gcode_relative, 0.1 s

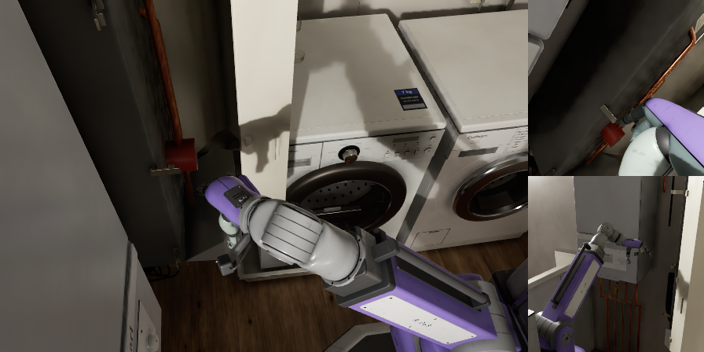R 523 -186 1188, 22 -27 -94, 44 -83 35, 65, tips 15 -10 122, 16 103 119, 7 36 87, -9 31 78, -19 32 71. Camera 492 257 1850, -8 -62 -78, -99 13 0

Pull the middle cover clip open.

G91 G1 X-2.2 Y-22.5 Z-5.9 A-0.4 B0.9 C2.8 S65.0
